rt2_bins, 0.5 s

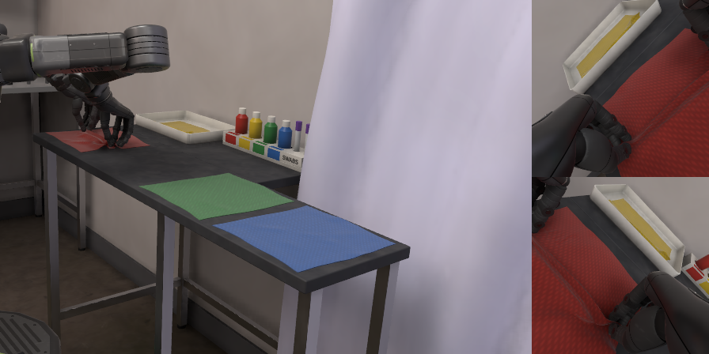R 421 -72 15, 0 1 -100, 98 21 0, 0, tips 15 35 124, 21 49 125, 5 50 125, -13 47 122, -27 49 109. L 427 116 16, 1 0 -100, -98 21 -1, 0, tips 15 -40 124, 21 -53 126, 4 -55 124, -13 -48 122, -28 -50 109. Base. Camera -402 -1633 445, 64 71 -28, 76 -65 7

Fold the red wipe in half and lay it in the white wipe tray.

0 128 128 133 128 128 128 255 128 128 128 128 128 128 128 128 128 128 128 128 128 128 128 128 128 133 128 128 128 255 128 128 128 128 128 128 128 128 128 128 128 128 128 128 128 128 128 128
